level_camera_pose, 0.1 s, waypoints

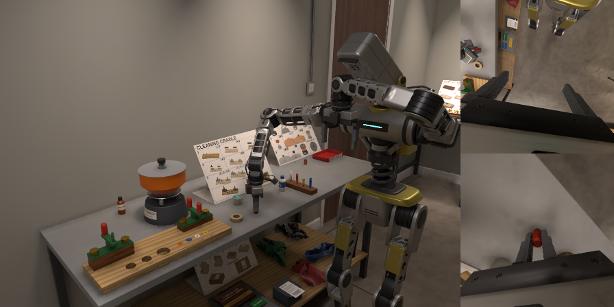R 94 748 1490, 0 100 0, 10 0 -99, 18. L 377 381 1260, 0 100 0, 66 0 -75, 110. Base. Camera 773, -1 31 95, 100 3 0
R524687622500600500510500401018 L594595565500600500566500425110 B500500500

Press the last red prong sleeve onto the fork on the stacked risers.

R524687622500600500509500400000 L594596565
